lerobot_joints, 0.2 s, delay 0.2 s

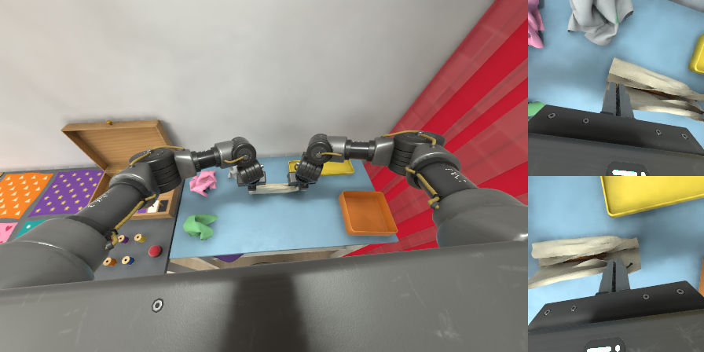R joints 64 29 -95 97 -67 -38 151, 506 -189 101, 26 0 -97, 1 -100 0, 2. L joints 62 3 -89 78 -75 -45 158, 523 11 107, 33 0 -95, 0 -100 0, 3. Torso joints 867. Base. Head -5 57. Camera 120 -6 789, 54 -5 -84, -9 -100 0
{"right_j1.pos": 64.5, "right_j2.pos": 28.7, "right_j3.pos": -95.0, "right_j4.pos": 96.9, "right_j5.pos": -67.1, "right_j6.pos": -37.8, "right_j7.pos": 151.0, "right_grip.pos": 2, "left_j1.pos": 61.6, "left_j2.pos": 2.8, "left_j3.pos": -89.0, "left_j4.pos": 77.6, "left_j5.pos": -75.0, "left_j6.pos": -45.4, "left_j7.pos": 157.8, "left_grip.pos": 3, "t1.pos": 866.8, "forward.pos": 0.0, "left.pos": 0.0, "turn_left.pos": 0.0, "pan.pos": -4.9, "tilt.pos": 57.0}

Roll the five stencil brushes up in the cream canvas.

{"right_j1.pos": 63.9, "right_j2.pos": 29.6, "right_j3.pos": -95.9, "right_j4.pos": 102.2, "right_j5.pos": -68.1, "right_j6.pos": -42.6, "right_j7.pos": 156.4, "right_grip.pos": 0, "left_j1.pos": 61.0, "left_j2.pos": 2.9, "left_j3.pos": -89.1, "left_j4.pos": 82.2, "left_j5.pos": -79.5, "left_j6.pos": -47.9, "left_j7.pos": 164.0, "left_grip.pos": 0, "t1.pos": 866.4, "forward.pos": 0.0, "left.pos": 0.0, "turn_left.pos": 0.0, "pan.pos": -4.8, "tilt.pos": 57.0}
